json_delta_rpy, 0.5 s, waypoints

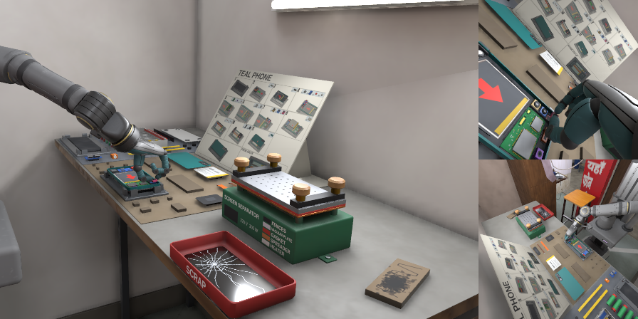R 470 -41 29, 14 0 -99, 99 -3 14, 1, tips 15 28 90, 15 47 92, 6 37 59. Base. Camera 98 -946 353, 53 80 -26, 84 -54 4

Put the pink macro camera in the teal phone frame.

{"arm": {"position": {"x": 1.2, "y": 1.7, "z": -6.1}, "rotation": {"roll": 0.4, "pitch": -0.1, "yaw": -0.6}, "grip": 0.04, "thumb": {"thumb_x": 0.0, "thumb_y": -1.5, "thumb_z": 0.0}, "index": {"index_x": 0.0, "index_y": 1.5, "index_z": 0.0}, "middle": {"middle_x": -0.1, "middle_y": -0.1, "middle_z": 0.6}}, "base": {"forward": 0.0, "left": -0.1, "turn_left": 0.0}}
